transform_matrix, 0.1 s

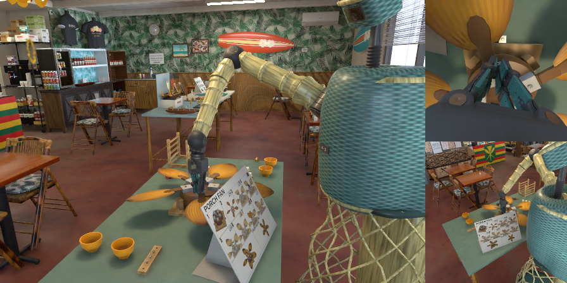R 631 -315 893, 0 1 -100, 80 -60 -1, 9. Base. Camera 752 984 1491, -14 -95 -27, -99 15 -2
matrix: 0.601 0.799 -0.001 0.631 0.799 -0.601 0.007 -0.315 0.005 -0.005 -1.000 0.893; gripper: 0.009
base: 0.000 0.000 0.000

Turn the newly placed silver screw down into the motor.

matrix: 0.903 0.430 -0.007 0.635 0.430 -0.903 0.005 -0.321 -0.004 -0.007 -1.000 0.894; gripper: 0.000
